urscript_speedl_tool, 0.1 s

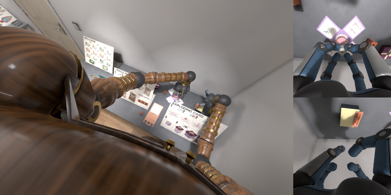R 554 879 407, 23 89 39, -33 -31 89, 15, tips 0 0 179, 34 0 132, 0 34 132, -34 0 132. L 309 932 528, -5 100 7, -88 -1 -47, 23, tips 0 22 178, 21 0 179, 0 -21 178, -22 0 179. Camera 1025, 0 89 45, 100 0 0

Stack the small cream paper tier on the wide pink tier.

speedl(in_tool([0.000, 0.000, 0.000, 0.00, 0.00, 0.00]), a=5) # right
rq_move(235) # right
set_thumb([0.000, 0.000, 0.000]) # right
set_index([0.000, 0.000, 0.000]) # right
set_middle([0.000, 0.000, 0.000]) # right
set_ring([0.000, 0.000, 0.000]) # right
speedl(in_tool([0.000, 0.000, 0.000, -0.07, 0.07, 0.02]), a=5) # left
rq_move(244) # left
set_thumb([0.000, 0.000, 0.000]) # left
set_index([0.000, 0.000, 0.000]) # left
set_middle([0.000, 0.000, 0.000]) # left
set_ring([0.000, 0.000, 0.000]) # left
